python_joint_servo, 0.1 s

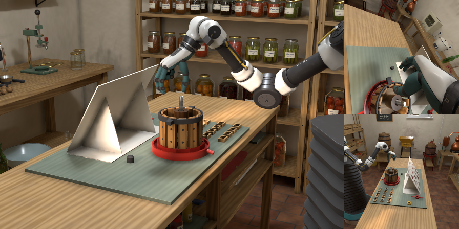R joints 35 37 107 45 -101 2, 519 -369 264, 0 0 -100, 98 21 0, 56, tips 15 11 125, 24 82 125, 7 83 125, -10 41 66, -21 39 60. Torso joints 415. Base. Camera 696 1148 639, -11 -95 -29, -99 11 0
arm.servo_j([0.619, 0.642, 1.876, 0.783, -1.769, 0.041])
arm.gripper.move(0.056)
arm.move_thumb(0.015, 0.011, 0.125)
arm.move_index(0.024, 0.082, 0.125)
arm.move_middle(0.007, 0.083, 0.125)
arm.move_ring(-0.010, 0.041, 0.066)
arm.move_little(-0.021, 0.039, 0.060)
torso.move(0.415)
base.move(0.000, 0.000, 0.000)

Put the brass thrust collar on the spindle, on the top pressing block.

arm.servo_j([0.618, 0.645, 1.876, 0.786, -1.767, 0.042])
arm.move_index(0.024, 0.083, 0.125)
arm.move_little(-0.021, 0.039, 0.059)
base.move(-0.011, -0.019, 0.022)
